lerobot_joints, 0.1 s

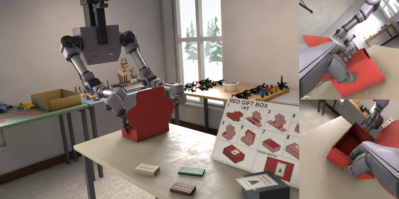R joints 33 -11 60 24 -94 -90, 539 -88 802, 1 -6 -100, -13 99 -6, 3, tips 15 38 124, 21 57 125, 5 56 124, -12 43 56, -28 40 50. L joints 19 13 70 92 -83 -90, 509 131 841, 13 -67 -73, -14 72 -68, 53, tips 15 -12 124, 24 -81 125, 5 -80 125, -11 -40 66, -27 -38 60. Torso joints 493. Base. Camera 1980 -780 1366, -84 49 -23, 52 85 -9
{"right_j1.pos": 33.3, "right_j2.pos": -10.6, "right_j3.pos": 59.7, "right_j4.pos": 24.5, "right_j5.pos": -94.1, "right_j6.pos": -90.1, "right_grip.pos": 3, "right_thumb_x.pos": 14.6, "right_thumb_y.pos": 38.1, "right_thumb_z.pos": 123.8, "right_index_x.pos": 21.3, "right_index_y.pos": 56.5, "right_index_z.pos": 124.7, "right_middle_x.pos": 5.0, "right_middle_y.pos": 56.4, "right_middle_z.pos": 124.1, "right_ring_x.pos": -11.7, "right_ring_y.pos": 42.7, "right_ring_z.pos": 56.1, "right_little_x.pos": -27.8, "right_little_y.pos": 40.5, "right_little_z.pos": 50.4, "left_j1.pos": 18.9, "left_j2.pos": 12.7, "left_j3.pos": 70.0, "left_j4.pos": 91.9, "left_j5.pos": -83.2, "left_j6.pos": -89.6, "left_grip.pos": 56, "left_thumb_x.pos": 14.8, "left_thumb_y.pos": -11.9, "left_thumb_z.pos": 124.3, "left_index_x.pos": 23.6, "left_index_y.pos": -81.1, "left_index_z.pos": 125.0, "left_middle_x.pos": 5.0, "left_middle_y.pos": -79.6, "left_middle_z.pos": 124.8, "left_ring_x.pos": -11.3, "left_ring_y.pos": -40.3, "left_ring_z.pos": 65.9, "left_little_x.pos": -27.1, "left_little_y.pos": -37.9, "left_little_z.pos": 59.6, "t1.pos": 493.3, "forward.pos": 0.0, "left.pos": 0.0, "turn_left.pos": 0.0}

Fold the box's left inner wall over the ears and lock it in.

{"right_j1.pos": 33.2, "right_j2.pos": -10.7, "right_j3.pos": 59.5, "right_j4.pos": 24.2, "right_j5.pos": -93.9, "right_j6.pos": -90.1, "right_grip.pos": 0, "right_thumb_x.pos": 19.0, "right_thumb_y.pos": 72.0, "right_thumb_z.pos": 105.9, "right_index_x.pos": 20.3, "right_index_y.pos": 41.2, "right_index_z.pos": 117.8, "right_middle_x.pos": 5.0, "right_middle_y.pos": 46.4, "right_middle_z.pos": 120.0, "right_ring_x.pos": -11.8, "right_ring_y.pos": 42.6, "right_ring_z.pos": 56.1, "right_little_x.pos": -27.8, "right_little_y.pos": 40.5, "right_little_z.pos": 50.4, "left_j1.pos": 17.4, "left_j2.pos": 9.5, "left_j3.pos": 77.9, "left_j4.pos": 78.6, "left_j5.pos": -83.0, "left_j6.pos": -81.7, "left_grip.pos": 56, "left_thumb_x.pos": 14.9, "left_thumb_y.pos": -11.4, "left_thumb_z.pos": 124.5, "left_index_x.pos": 23.6, "left_index_y.pos": -82.1, "left_index_z.pos": 125.1, "left_middle_x.pos": 5.0, "left_middle_y.pos": -79.4, "left_middle_z.pos": 125.2, "left_ring_x.pos": -11.5, "left_ring_y.pos": -40.1, "left_ring_z.pos": 66.3, "left_little_x.pos": -27.2, "left_little_y.pos": -37.9, "left_little_z.pos": 59.7, "t1.pos": 493.1, "forward.pos": 0.0, "left.pos": 0.1, "turn_left.pos": 0.0}
